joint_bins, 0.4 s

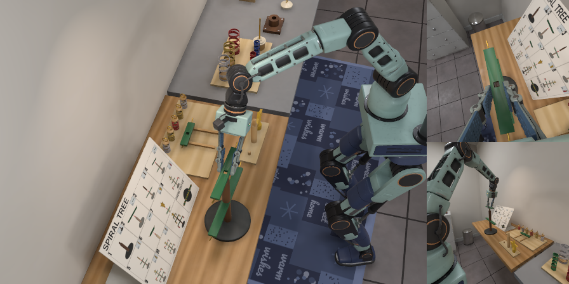R joints -29 30 -11 78 -149 -58 -64, 582 330 1113, 14 44 -89, 95 -32 0, 27. Torso joints 362. Base. Camera 540 1231 2435, 5 -60 -80, -100 -2 -5

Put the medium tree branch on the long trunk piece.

129 131 129 131 130 134 124 1 128 128 128 128
